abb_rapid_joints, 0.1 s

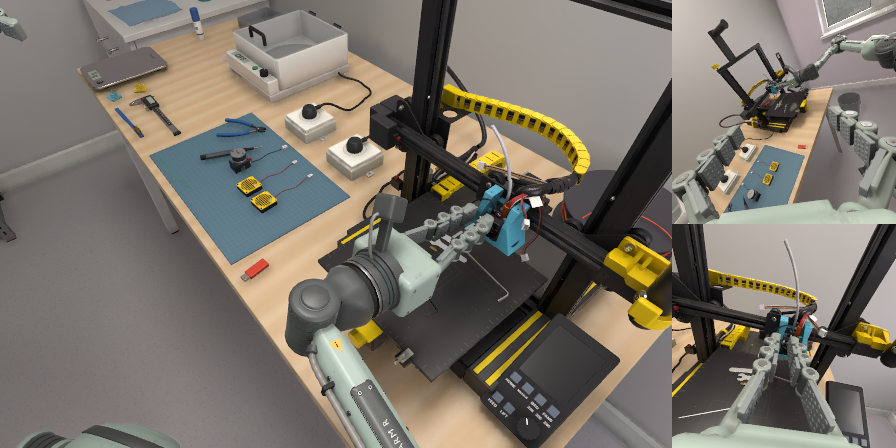R joints 68 89 -63 137 13 -82 -95, 546 -466 214, 81 -56 -16, -56 -83 1, 13. L joints 71 45 -22 102 126 -79 142, 478 94 385, 2 -97 -25, -97 4 -25, 116. Torso joints 223. Camera 167 -421 599, 64 22 -74, 29 -96 -4
T_ROB_R: MoveAbsJ [67.8,89.4,-62.9,136.6,13.2,-82.4,-95.2], vmax, fine, tool0;
T_ROB_R: g_MoveTo 13.0;
T_ROB_L: MoveAbsJ [71.3,44.9,-21.9,102.2,126.5,-78.7,142.1], vmax, fine, tool0;
T_ROB_L: g_MoveTo 116.0;
Set_torso [222.5];

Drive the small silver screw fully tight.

T_ROB_R: MoveAbsJ [63.4,88.6,-66.7,137.6,-1.7,-84.3,-88.8], vmax, fine, tool0;
